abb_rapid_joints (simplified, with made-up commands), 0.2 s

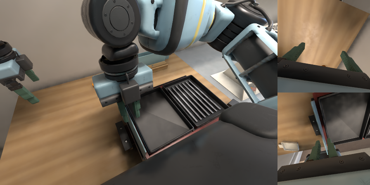R joints 128 27 -79 119 118 -98 -84, 331 -73 171, -24 0 -97, 0 -100 0, 21. L joints 128 31 -91 79 97 -96 -37, 591 193 135, 0 1 -100, 100 9 0, 110. Torso joints 381. Base. Head -25 50. Camera 193 -32 429, 58 -27 -77, -42 -91 0
T_ROB_R: MoveAbsJ [127.8,26.9,-78.7,119.4,118.5,-98.1,-83.7], v10, fine, tool0;
T_ROB_R: g_MoveTo 20.9;
T_ROB_L: MoveAbsJ [128.2,31.2,-90.8,79.1,97.0,-95.8,-36.9], v10, fine, tool0;
T_ROB_L: g_MoveTo 110.0;
Set_torso [381.3];
Set_base [0.0,0.0,0.0];
Set_head [-25.0,50.2];

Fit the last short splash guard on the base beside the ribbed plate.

T_ROB_R: MoveAbsJ [129.4,32.5,-76.1,121.7,119.9,-100.9,-85.7], v200, fine, tool0;
T_ROB_L: MoveAbsJ [129.8,34.9,-91.6,77.6,97.6,-96.9,-39.8], v300, fine, tool0;
Set_head [-24.8,50.2];
